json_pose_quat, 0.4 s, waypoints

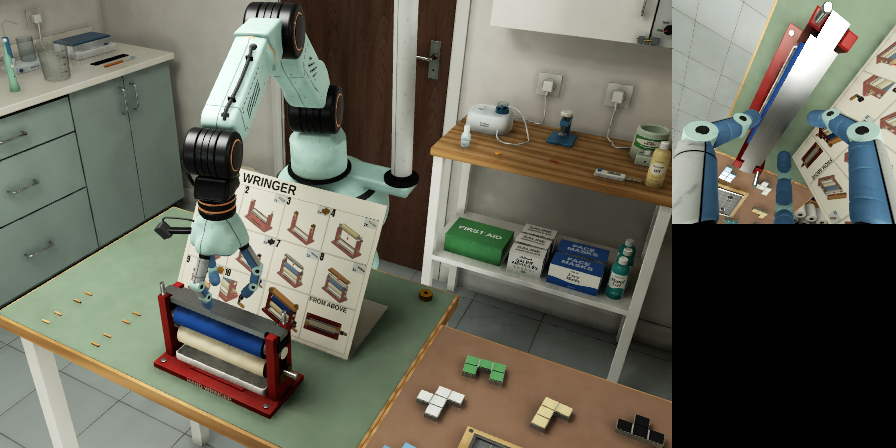R 578 166 184, 2 0 -100, -100 1 -2, 60, tips 0 -38 147, 32 19 146, -33 19 146. Base. Camera 1256 749 816, -76 -41 -50, -48 88 1
{"arm": {"position": [0.578, 0.166, 0.184], "rotation": [0.007, -0.705, 0.709, -0.008], "gripper": 0.060, "thumb": [0.000, -0.038, 0.147], "index": [0.032, 0.019, 0.146], "middle": [-0.033, 0.019, 0.146]}, "base": [0.000, 0.000, 0.000]}

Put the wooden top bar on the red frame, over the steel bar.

{"arm": {"position": [0.578, 0.166, 0.197], "rotation": [0.006, -0.705, 0.709, -0.008], "thumb": [0.000, -0.039, 0.146], "index": [0.033, 0.019, 0.146]}}
